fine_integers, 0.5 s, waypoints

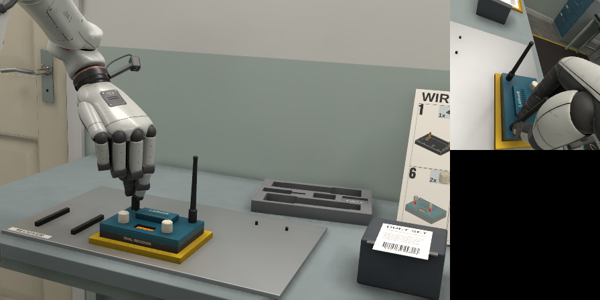R 591 29 85, 7 -6 -100, -57 -82 1, 0, tips 20 55 176, 23 80 178, 9 64 89, -14 61 80, -31 59 72. Base. Camera -298 -369 396, 94 25 -24, 26 -96 4
59082,2918,8546,29621,-9361,1305,0,2038,5477,17644,2280,7986,17764,940,6417,8874,-1416,6052,7964,-3111,5943,7234,0,0,0

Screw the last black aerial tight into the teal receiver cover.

59322,2963,8303,20315,-23050,887,0,2548,7310,17029,2486,6606,17271,932,6416,8861,-1425,6011,7946,-3019,5891,7265,-5,-3,2
